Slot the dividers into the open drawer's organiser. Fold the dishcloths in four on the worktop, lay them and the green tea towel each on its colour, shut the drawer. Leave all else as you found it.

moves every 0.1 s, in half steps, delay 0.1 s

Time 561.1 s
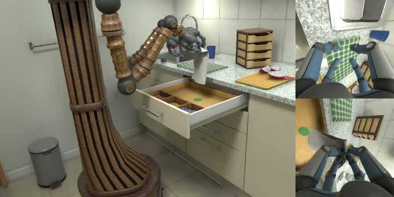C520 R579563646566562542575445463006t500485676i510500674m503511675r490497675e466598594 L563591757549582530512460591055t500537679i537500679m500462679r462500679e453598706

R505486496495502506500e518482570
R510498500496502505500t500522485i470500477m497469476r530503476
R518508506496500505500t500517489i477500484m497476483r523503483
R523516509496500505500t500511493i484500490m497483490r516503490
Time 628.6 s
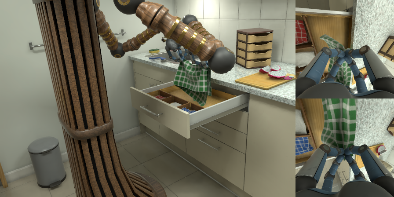C520 R582589627536591523592470474008t500485674i513498672m500512672r486498673e571555512 L552589675536590522517470594004t500514673i511499672m500490671r493502669e442568705

R473530483498500503500 L471530482498500503500
R470526480498500503500 L470526483
R468522479498500503500 L467522481499500504500
R467520478498500503500 L465518480499500504500
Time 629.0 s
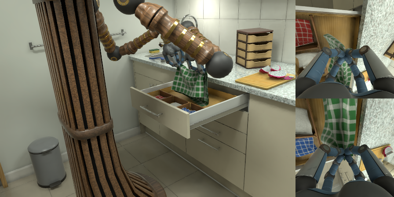C520 R577595623534591522592472474008t500485674i513498672m500512672r486498673e569558509 L547595672535591521517472594004t500514673i511499672m500490671r493502669e438571703

R470514480498500503500 L470514480498500503500
R473510485498500503500e494504495 L476510482498500503500
R483506490e500500497 L481506489
R489504492 L488504493
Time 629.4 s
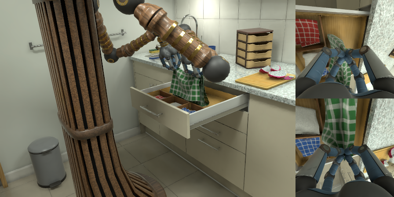C520 R570598620532592520593473475008t500485674i513498672m500512672r486498673e566560507 L540598668533592520518473595004t500514673i511499672m500490671r493502669e434574701

R494500495
hold
hold
hold
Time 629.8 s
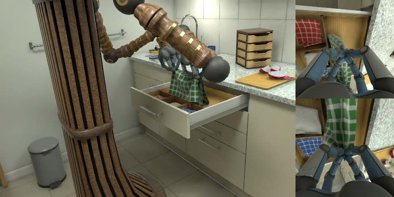C520 R569599619532593520593473474008t500485674i513498672m500512672r486498673e565561506 L539599667532593520518473595004t500514673i511499672m500490671r493502669e433574700

hold
hold
hold
L500500497
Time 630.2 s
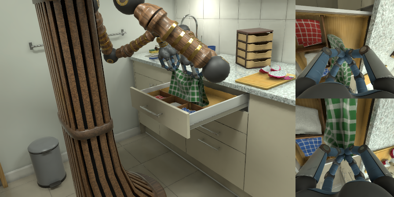C520 R569599619532593520593474475008t500485674i513498672m500512672r486498673e565561506 L539599668532593520518473595004t500514673i511499672m500490671r493502669e433574700

hold
L498498499
hold
hold
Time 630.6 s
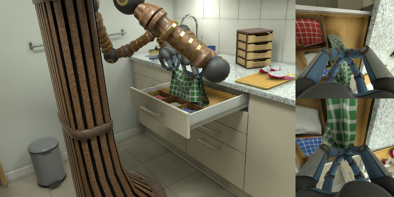C520 R569599619532593520593474475008t500485674i513498672m500512672r486498673e565561506 L539599667532593520518473595004t500514673i511499672m500490671r493502669e433574700

hold
hold
hold
hold
hold
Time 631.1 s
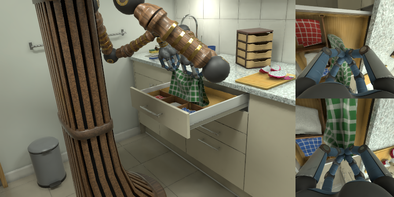C520 R569599619532593520593474475008t500485674i513498672m500512672r486498673e565561506 L539599667532593520518473595004t500514673i511499672m500490671r493502669e433574700

hold
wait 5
R500498500 L500498500
R503498502 L503498502
R508498506 L508500506
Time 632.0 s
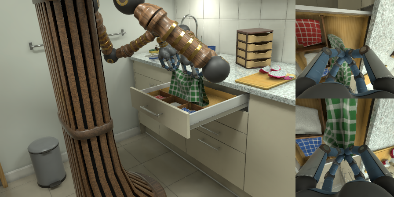C520 R569599619532593520593474475008t500485674i513498672m500512672r486498673e565561506 L539599667532593520518473595004t500514673i511499672m500490671r493502669e433574700

R514498508 L511500508
R516500509 L516498509
R517500510 L517498510
R517498510 L516498512
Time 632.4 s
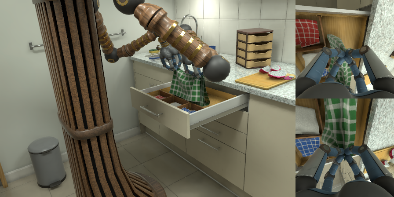C520 R572599620532593520593474475008t500485674i513498672m500512672r486498673e566560507 L542599669532593520518474595004t500514673i511499672m500490671r493502669e435573701

R514498508 L513500509
R508500506 L509500504
R506502505e506492505 L505500504
R503504502 L502502501
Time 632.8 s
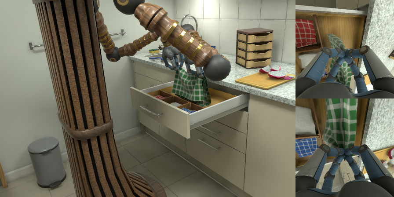C520 R576599623532593520593474475008t500485674i513498672m500512672r486498673e567560509 L546599671532593520518474595004t500514673i511499672m500490671r493502669e437572702

R500506500 L500506500
R497512498 L498514499
R497518498 L496518499
R497518498 L496518499
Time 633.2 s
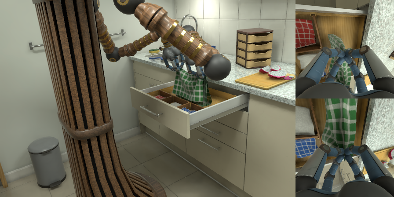C520 R576602623532593520593474475008t500485674i513498672m500512672r486498673e566560508 L546602672532593520518474595004t500514673i511499672m500490671r493502669e436573701

R495514496 L495514496
R492512494 L492512494
R489510492 L489510492
R486506492 L484508491
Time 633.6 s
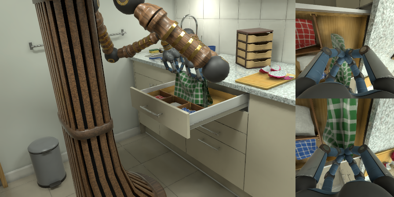C520 R576605622532593520593474475008t500485674i513498672m500512672r486498673e565561507 L545605671532593520518473595004t500514673i511499672m500490671r493502669e434574701

R483506490 L483504490e490508490
R483504490 L483504490
R484502491 L486502492
R490500493 L489500495
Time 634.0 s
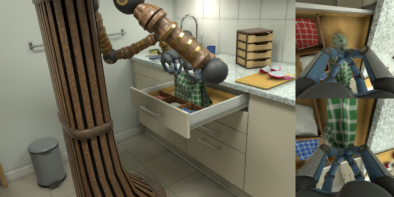C520 R573607620532593520593473475008t500485674i513498672m500512672r486498673e563562505 L542606669532593520518473595004t500514673i511499672m500490671r493502669e431575699

R494500495e504496501 L492500494499500502500
hold
hold
hold
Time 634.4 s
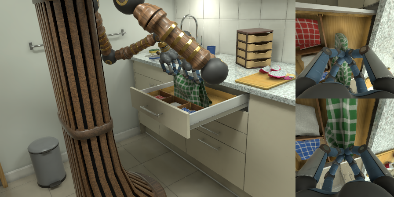C520 R571607620532593520593473475008t500485674i513498672m500512672r486498673e564562505 L541607668532593519518474595004t500514673i511499672m500490671r493502669e431576699

hold
hold
hold
hold
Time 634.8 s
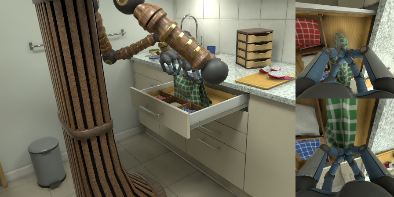C520 R571607620532593520593473475008t500485674i513498672m500512672r486498673e564562505 L541607668532593519518474595004t500514673i511499672m500490671r493502669e431576699

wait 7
L498496499
R497496498 L497494498
R497494498 L495490496
R496492499 L495488496
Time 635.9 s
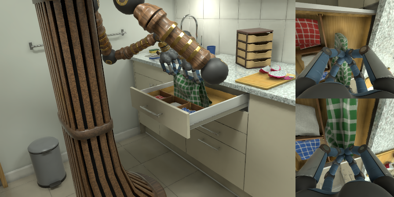C520 R571607620532593520593474475008t500485674i513498672m500512672r486498673e564562505 L541606668532593519518474595004t500514673i511499672m500490671r493502669e431576699

R496492499 L495486496
R496492499 L495484496
R497492498 L495484496
R497492498 L495484496
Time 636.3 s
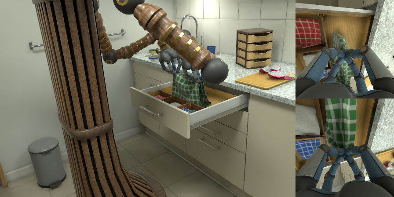C520 R571605620532593520593474475008t500485674i513498672m500512672r486498673e564562505 L540604668532593519518474595004t500514673i511499672m500490671r493502669e432575699

R497492498 L494484495
R497492498 L494486495
R497492498 L495486496
L495486496
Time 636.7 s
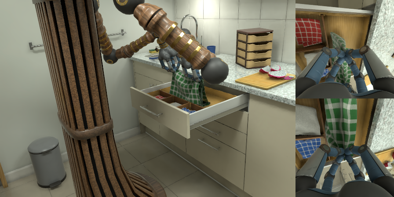C520 R570604619532593520593474475008t500485674i513498672m500512672r486498673e564562505 L539600667532593519518474595004t500514673i511499672m500490671r493502669e433575699

R497494500 L497488498
L497492498
hold
hold
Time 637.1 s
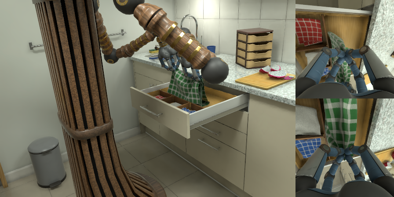C520 R570603619532593520593474475008t500485674i513498672m500512672r486498673e564562506 L539598666532593519518474595004t500514673i511499672m500490671r493502669e433575700

hold
hold
hold
hold
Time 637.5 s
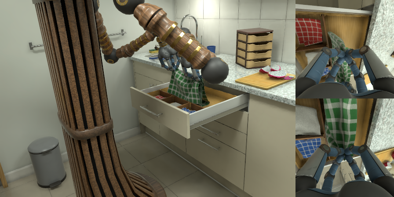C520 R570603619532593520593474475008t500485674i513498672m500512672r486498673e564562506 L539598666532593519518474595004t500514673i511499672m500490671r493502669e434575700

hold
hold
hold
hold
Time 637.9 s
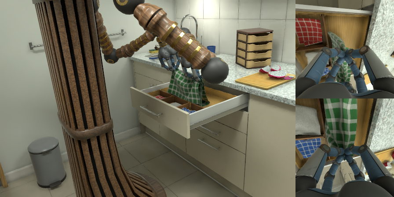C520 R570603619532593520593474475008t500485674i513498672m500512672r486498673e564562506 L539598666532593519518474595004t500514673i511499672m500490671r493502669e434575700

R498494499 L497496500
R500490500 L499492502
R500482500499502502500 L503486502
R502476501 L505480504
R503472502e515486513 L505478504
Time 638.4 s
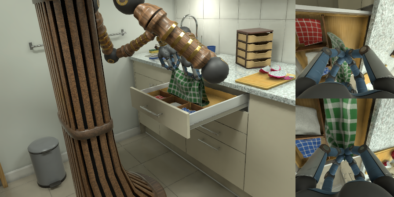C520 R570601619531593519593474474008t500485674i513498672m500512672r486498673e565561506 L539597667532593519518474595004t500514673i511499672m500490671r493502669e434574700

R504470501 L505476504502500501500e522478521
R504468501497500500500 L505476504e525470531
R503470502 L505476506499500502500e522470531
R503470502e525472511 L505476504e520472527
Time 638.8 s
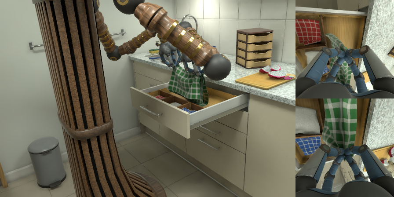C520 R572595620531593518593474474008t500485674i513498672m500512672r486498673e568559509 L541592668531593520518473595004t500514673i511499672m500490671r493502669e439570704

R503470502e539452504 L505476506e518470526
R503468502499500502500e545442506 L505476504e518470526
R504468501e542442506 L505476504499500502500e519470524
R504470501e534448505 L505476504e519470524
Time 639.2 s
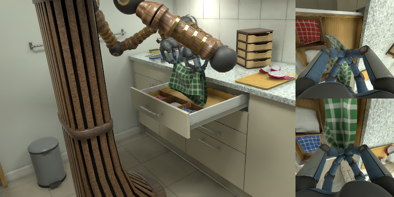C520 R573588621530594518593475474008t500485674i513498672m500512672r486498673e575550511 L542587669530593519519474595004t500514673i511499672m500490671r493502669e443564710

R503474502e526458505 L505480504e516470522
R502480501500500503500e520466503 L503484502e512472521
R500486500e516470502 L500490503e509476519
Re509484502 Le503484512
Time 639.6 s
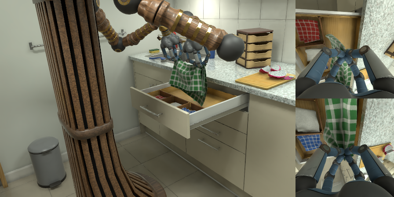C520 R574583621529594518593476474008t500485674i513498672m500512672r486498673e581540512 L544583670530594519519475595004t500514673i511499672m500490671r493502669e446557715

hold
hold
L498498499
hold
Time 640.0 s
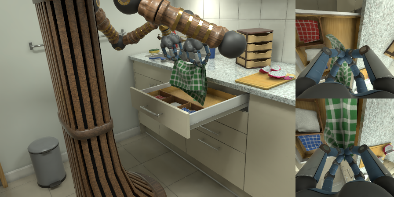C520 R574582621529594518594476474008t500485674i513498672m500512672r486498673e582538512 L544583670530594519519475595004t500514673i511499672m500490671r493502669e446555716

hold
hold
R498498499
hold
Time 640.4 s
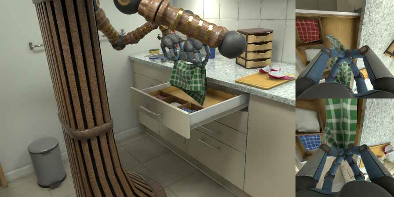C520 R574582621529594518594476474008t500485674i513498672m500512672r486498673e582538511 L544582670530594519519475595004t500514673i511499672m500490671r493502669e447555716

hold
hold
hold
R494498495 L494498495e502492507
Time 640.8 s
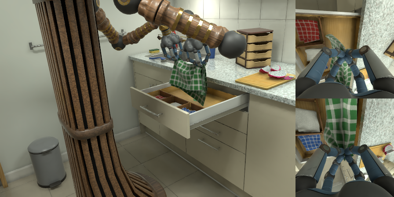C520 R574582621529594518594476474008t500485674i513498672m500512672r486498673e582538511 L544582670530594519519475595004t500514673i511499672m500490671r493502669e447555716

R489498492 L488498493e499482514
R481498489 L481498489e499472522
R473498485 L475498484e498464526
R468500479e508482493 L468498479499502502500e497460528
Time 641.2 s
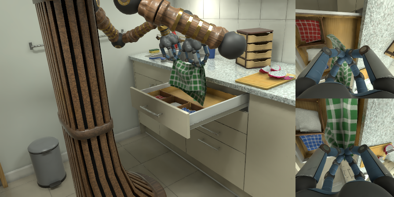C520 R571582620529594518594476474008t500485674i513498672m500512672r486498673e582539511 L541583668530594519519475595004t500514673i511499672m500490671r493502669e446552719

R467500478e517464490 L467498478e500458527
R467500478500498500500e510476493 L467500478e501458526
R467500478e500498493 L467500478e501458526
R467502478e496502495 L465500477499500502500e502456524
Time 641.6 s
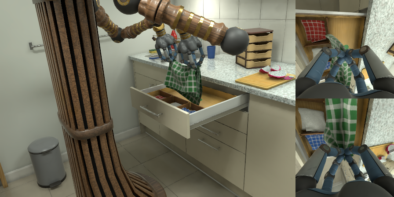C520 R563583614529594518594476475008t500485674i513498672m500512672r486498673e583535508 L533583663530594519520475595004t500514673i511499672m500490671r493502669e446541726

R465502480e507484498 L464500478e506454522
R465502480499500502500e514468501 L465502480498500503500e507454520
R467502478e510478500 L467504478e510454520
R465504477498500503500e501498498 L467504478498500503500e511456515
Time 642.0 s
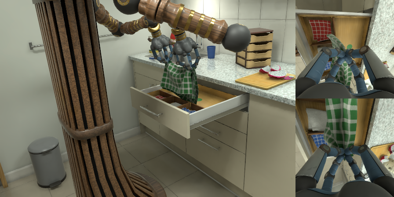C520 R557583611529594518594476475008t500485674i513498672m500512672r486498673e585531508 L527583660529594518520476595004t500514673i511499672m500490671r493502669e447533730

R467506478 L467504478498500503500e504478508
R468506479498500503500 L468504479498500503500
R473504483 L472506484
R479502487 L479504487499500502500
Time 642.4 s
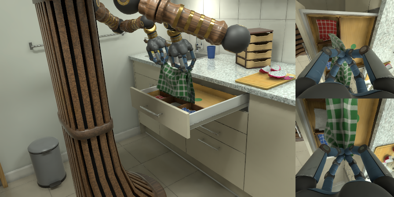C520 R550585606527595517594478475008t500485674i513498672m500512672r486498673e584532507 L520585655527595517520478595004t500514673i511499672m500490671r493502669e448528732

R486502492 L487502491
R494502495499500502500 L494500495500500503500
hold
hold
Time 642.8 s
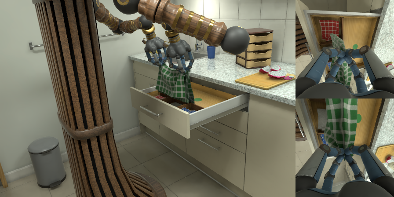C520 R548585605526595516594478475008t500485674i513498672m500512672r486498673e583534506 L517585654526595517520478595004t500514673i511499672m500490671r493502669e448529731

hold
hold
hold
R498502499 L498504499
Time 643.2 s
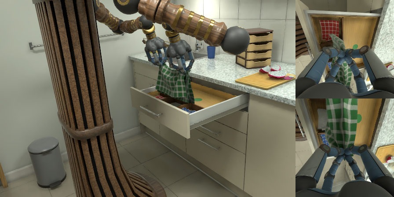C520 R548585605526595516594478475008t500485674i513498672m500512672r486498673e583534506 L517585654526595517520478595004t500514673i511499672m500490671r493502669e448529731

R498508499 L498508499500500497500
R500514500500500497500 L500514500
R502520501501500496500 L502522501501500498500
R506524505502500497500 L505524504502500497500
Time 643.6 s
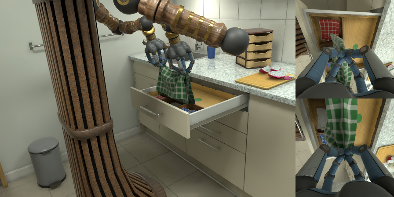C520 R548588605527595516594477475008t500485674i513498672m500512672r486498673e583534506 L518588654527595516520478595004t500514673i511499672m500490671r493502669e447530731

R511522508502500497500 L510524507502500494500
R518518513504500495500e502496497 L519518511502500494500
R525514516505500494500e504492498 L527514517504500495500
R535510520505500494500e504492498 L533512522505500494500
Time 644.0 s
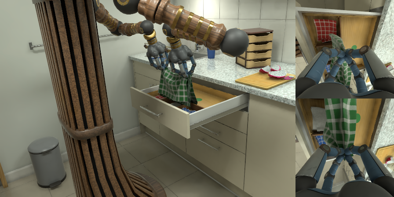C520 R552593608530594518593475475008t500485674i513498672m500512672r486498673e582535506 L522593656530594518519476595004t500514673i511499672m500490671r493502669e445532731

R538510523505500494500e503494500 L535512523503500492500
R535512523505500494500e502496501 L535510523504500491500
R532514521506500492500e502498501 L533512522506500492500
R530516520506498492500 L533514519506500492500
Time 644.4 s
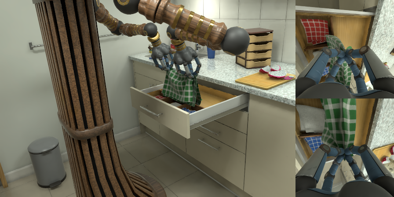C520 R560596613535591521592471474008t500485674i513498672m500512672r486498673e583534506 L530596662535591521518471594004t500514673i511499672m500490671r493502669e445531731

R531516518506500492500 L530518520503500492500
R530518520506500492500 L529520518503500492500
R529520518506500492500 L529520518506500492500
R527520517506500492500e499502502 L527520517506500492500
